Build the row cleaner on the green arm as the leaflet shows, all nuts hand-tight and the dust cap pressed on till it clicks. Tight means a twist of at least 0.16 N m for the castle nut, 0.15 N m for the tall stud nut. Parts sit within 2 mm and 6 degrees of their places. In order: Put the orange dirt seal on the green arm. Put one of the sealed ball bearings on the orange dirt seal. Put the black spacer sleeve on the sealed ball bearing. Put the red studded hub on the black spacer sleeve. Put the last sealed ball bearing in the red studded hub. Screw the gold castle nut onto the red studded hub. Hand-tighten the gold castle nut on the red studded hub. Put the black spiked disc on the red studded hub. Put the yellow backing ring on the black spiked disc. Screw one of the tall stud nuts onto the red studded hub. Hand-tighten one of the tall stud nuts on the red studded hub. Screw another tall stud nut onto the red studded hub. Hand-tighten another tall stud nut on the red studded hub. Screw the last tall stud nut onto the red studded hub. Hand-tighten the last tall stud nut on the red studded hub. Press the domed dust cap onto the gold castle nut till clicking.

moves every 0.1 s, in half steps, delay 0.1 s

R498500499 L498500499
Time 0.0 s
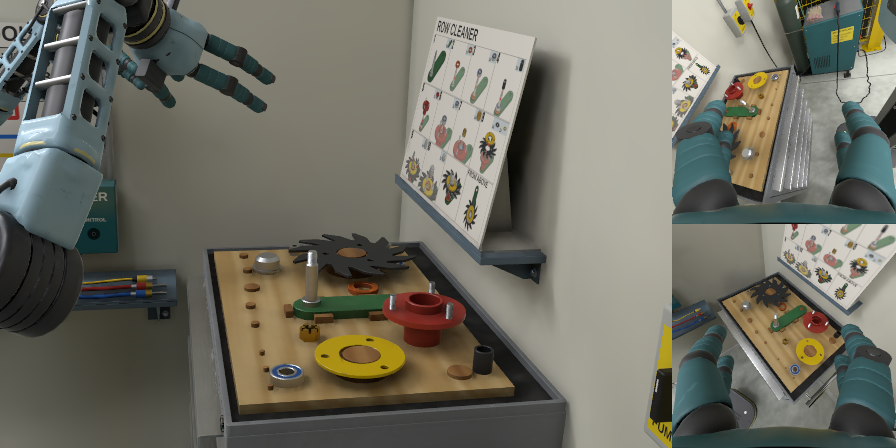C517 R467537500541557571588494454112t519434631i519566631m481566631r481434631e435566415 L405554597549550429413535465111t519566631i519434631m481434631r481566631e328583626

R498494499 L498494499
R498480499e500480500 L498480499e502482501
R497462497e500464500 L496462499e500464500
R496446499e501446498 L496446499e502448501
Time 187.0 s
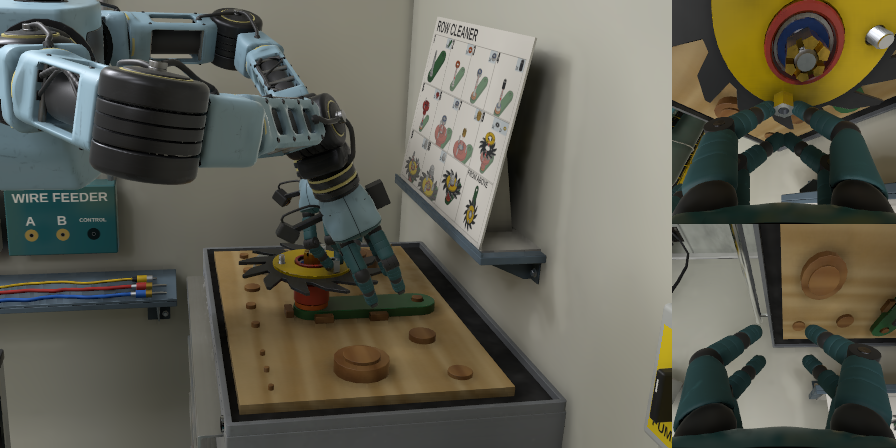C517 R519596497541591509480500598042t519471631i519529631m481528631r481471631e463534425 L508608552531593478560499580013t519514631i519485631m481494628r481506628e456533628

L485498495500628500500
L484498497498624500500
L486498499498606500500
L488498500498582500500
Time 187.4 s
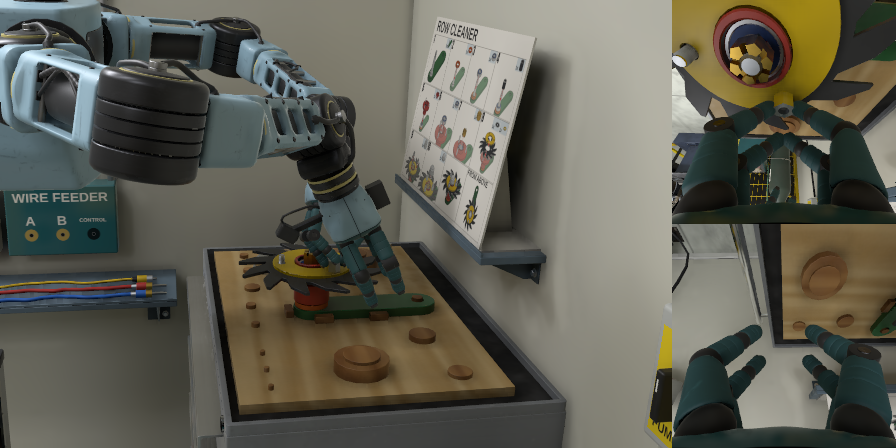C517 R519596497541591509480500598042t519471631i519529631m481528631r481471631e463534425 L506608551510593464597500525013t519514631i519485631m481494628r481506628e455537629

L492498500500550500500
L494498501
hold
hold
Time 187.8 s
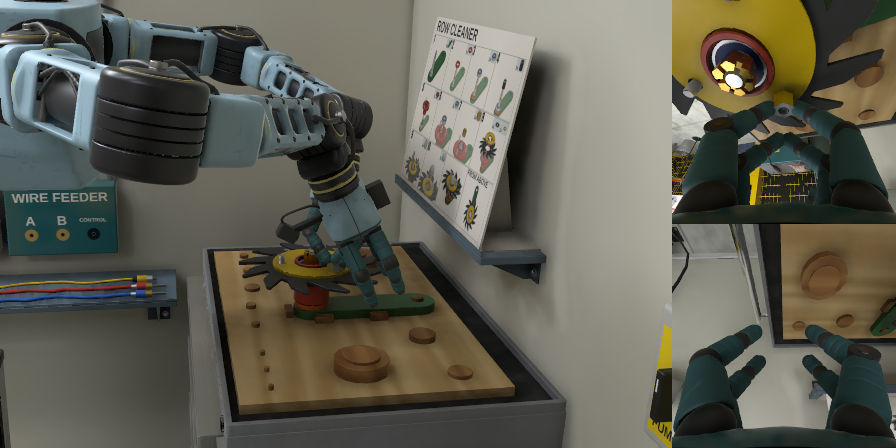C517 R519596497541591509480500598042t519471631i519529631m481528631r481471631e463534425 L504608550495592462599500487013t519514631i519485631m481494628r481506628e456541627

hold
Lt500493498i500511496m500505498r500495498
Lt500499500i500499500m500501500r500501500
Lt500502500i500498500m500498500r500502500
Lt500504500i500496500m500496500r500504500
Lt500504500i500496500m500495500r500504500
hold
Li500499500m500494501r500506501
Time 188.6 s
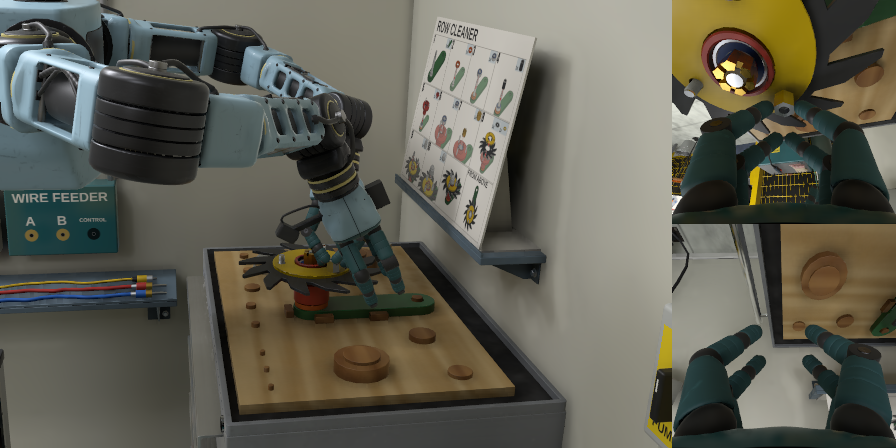C517 R519596497541591509480500598042t519471631i519529631m481528631r481471631e463534425 L504608550495593462599500487021t519518632i519481631m481491628r481509628e456540627

Lm500494502r500507502
L500500502500476500500t500500499m500494502r500507502e499490506
L504500503500434500500m500495502
L507498506500396500500m500496501r500503501
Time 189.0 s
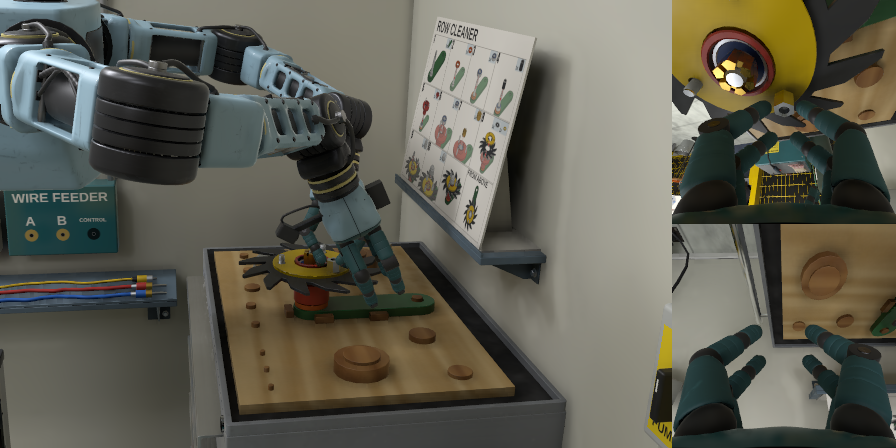C517 R519596497541591509480500598042t519471631i519529631m481528631r481471631e463534425 L504608550496593462600500491023t519520632i519480631m481485630r481516630e456540627

L507496506498378498500r500502501
R496498501498500500500 L507496507498372498500e502466498
L507498507498370500500e509472486
L506498509498370500500e519480467
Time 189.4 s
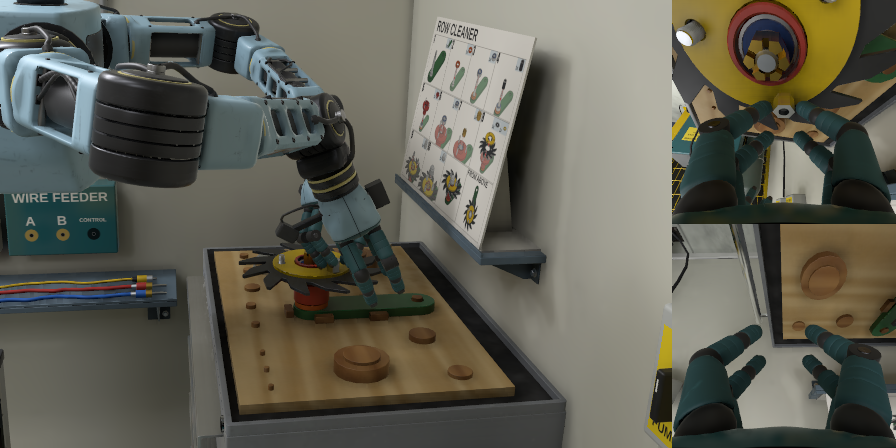C517 R519596498541591509480500598042t519471631i519529631m481528631r481471631e463535425 L507608551521593469583499555023t519520631i519480631m481481631r481519631e455535630

L504500511498370500500e523490456
L502498513500370498500e527500446
L499498514500368498500e528512440
L497498514500368498500e528516434
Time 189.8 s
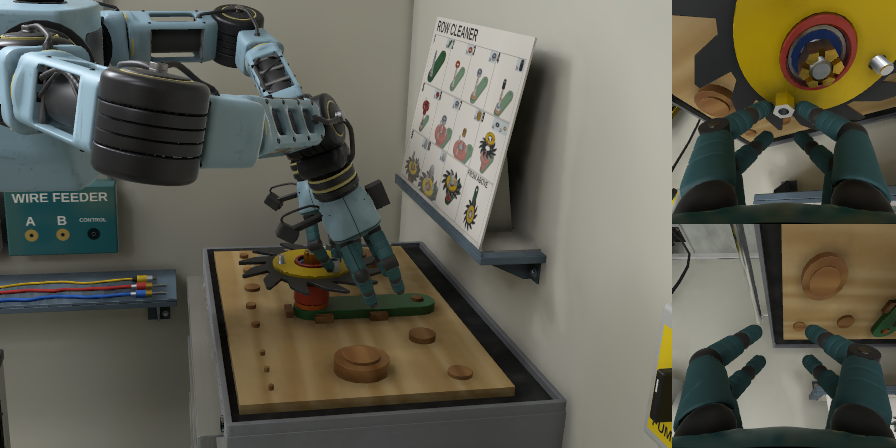C517 R519596497541591508480500598042t519471631i519529631m481528631r481471631e463534425 L508608554537593493519500598023t519520631i519480631m481481631r481519631e458532624

L493498513500370498500e524518431
L489498512500370500500e520522433
L488498510500370500500e516524434
L486500509500370500500e514526433
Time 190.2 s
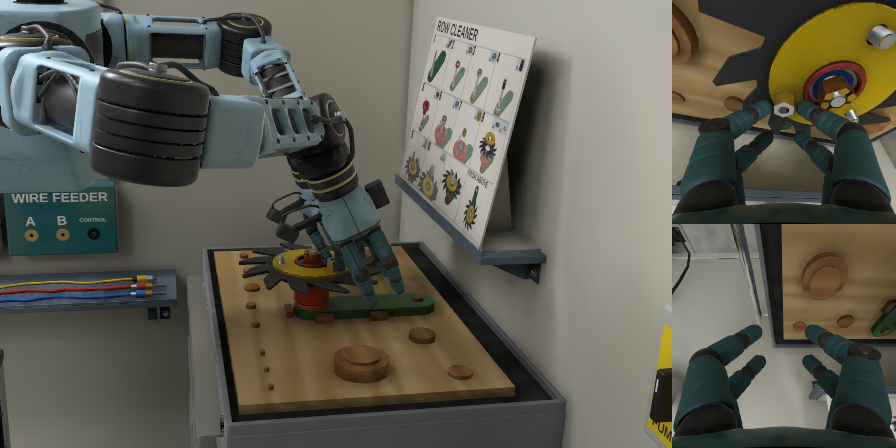C517 R519596497541591508480500598042t519471631i519529631m481528631r481471631e463534425 L508608557531592522443500582023t519520631i519480631m481481631r481519631e462535612

L484500507500370498500e511528437
L483498505500370498500e507528444
L483498503500370498500e504526452
L484500501500372500500
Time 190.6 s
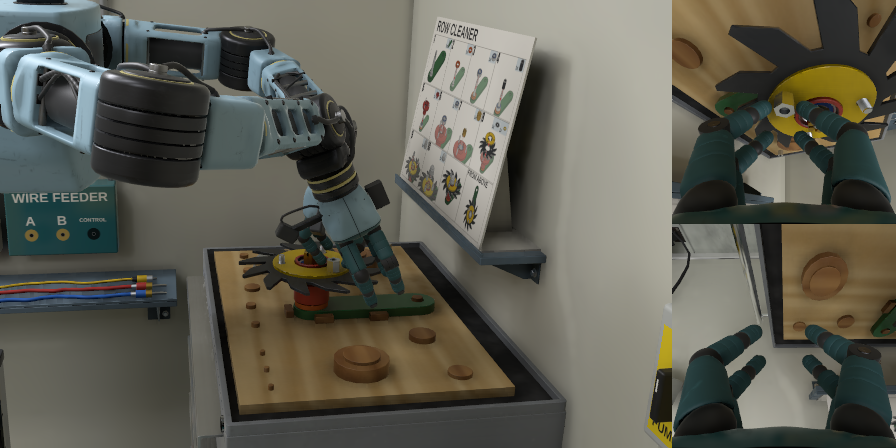C517 R519596497541591508480500598042t519471631i519529631m481528631r481471631e463535425 L505608558506592538401500515023t519520631i519480631m481481631r481519631e464540602

L484500499500372500500
L486498497500384500500
L488500498500404498500
L490498498500434498500t500496501i500506500m500504501r500495500
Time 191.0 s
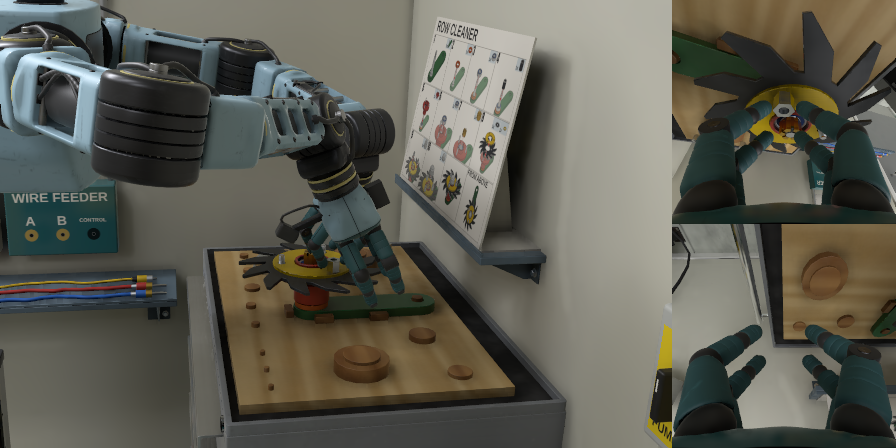C517 R519596497541591508480500598042t519471631i519529631m481528631r481471631e463534425 L503608557477592531419500441023t519520631i519480631m481481631r481519631e464544597

R498498502
L496498501500488500500t500495500m500504500r500495500
Lt500494500i500501500m500506500r500495500
Lt500495498i500506498m500505498r500495498
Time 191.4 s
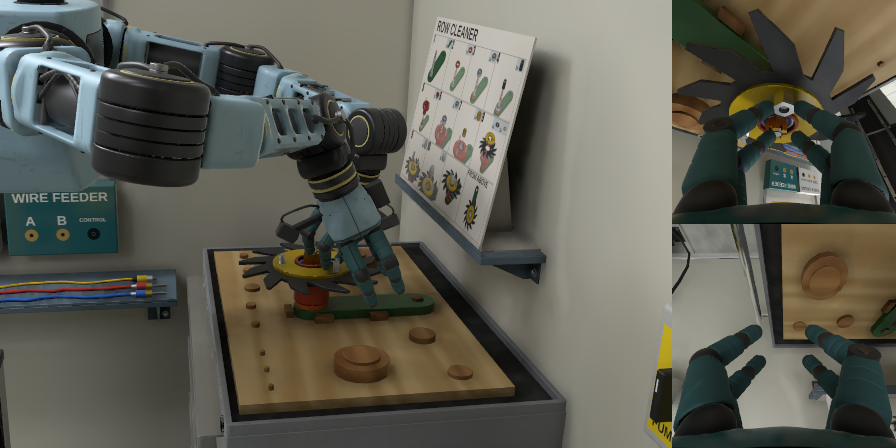C517 R519596497541591508480500598042t519471631i519529631m481528631r481471631e463534425 L502608557469592523439500420017t519517632i519484632m481484631r481515631e464546597

Lt500489496i500517493m500515494r500486494
Lt500483492i500528486m500523488r500478488
Lt500482491i500530484m500523487r500478487
L499498504500524500500t500480491i500530484m500519489r500481489
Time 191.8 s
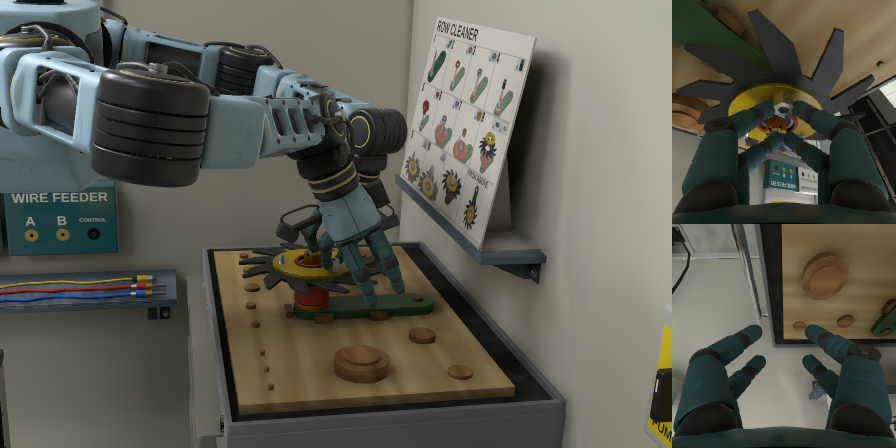C517 R519596497541591508480500598042t519471631i519529631m481528631r481471631e463534425 L502608557469592523439500420013t519514631i519485631m481494628r481506628e464546597

L503498507500564500500e501484496
L507498507500602500500i500530484
L509498508500620500500
L509498506500626500500e501476523
